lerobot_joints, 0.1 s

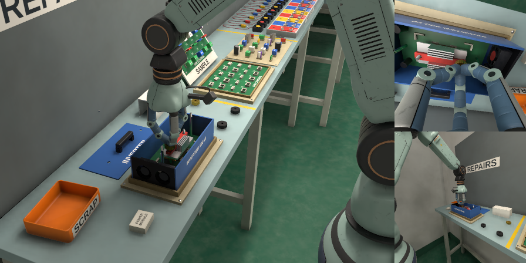R joints -1 8 112 0 49 -71, 407 6 87, 0 0 -100, 32 95 0, 0, tips 0 -6 144, 5 4 145, -6 3 144. Torso joints 148. Base. Camera 48 700 613, 33 -77 -54, -92 -39 0
{"j1.pos": -0.7, "j2.pos": 7.7, "j3.pos": 111.7, "j4.pos": 0.0, "j5.pos": 49.2, "j6.pos": -70.7, "grip.pos": 0, "thumb_x.pos": 0.0, "thumb_y.pos": -6.1, "thumb_z.pos": 144.2, "index_x.pos": 5.4, "index_y.pos": 4.1, "index_z.pos": 144.5, "middle_x.pos": -6.2, "middle_y.pos": 3.4, "middle_z.pos": 144.5, "t1.pos": 147.8, "forward.pos": 0.0, "left.pos": 0.0, "turn_left.pos": 0.0}

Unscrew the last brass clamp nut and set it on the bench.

{"j1.pos": -0.6, "j2.pos": 8.4, "j3.pos": 112.2, "j4.pos": 0.0, "j5.pos": 48.1, "j6.pos": -100.8, "grip.pos": 0, "thumb_x.pos": 0.0, "thumb_y.pos": -0.5, "thumb_z.pos": 141.8, "index_x.pos": -4.1, "index_y.pos": -2.4, "index_z.pos": 138.7, "middle_x.pos": 3.8, "middle_y.pos": -1.9, "middle_z.pos": 138.6, "t1.pos": 147.5, "forward.pos": -0.1, "left.pos": 0.1, "turn_left.pos": 0.0}
